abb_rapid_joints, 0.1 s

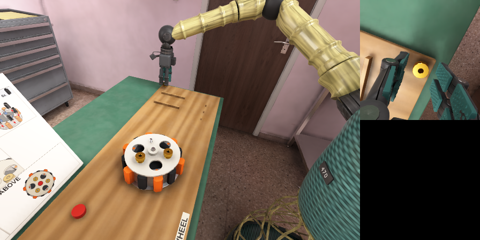R joints 129 44 31 83 123 67 12, 827 -462 51, -1 0 -100, 9 -100 0, 46. Torso joints 510. Camera 518 389 463, 18 -78 -60, -95 -30 10
MoveAbsJ [128.5,44.0,30.5,83.0,123.3,67.0,12.2], vmax, fine, tool0;
g_MoveTo 46.5;
Set_torso [510.3];

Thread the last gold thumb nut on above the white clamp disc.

MoveAbsJ [127.9,44.1,30.5,83.2,123.0,66.3,12.3], vmax, fine, tool0;
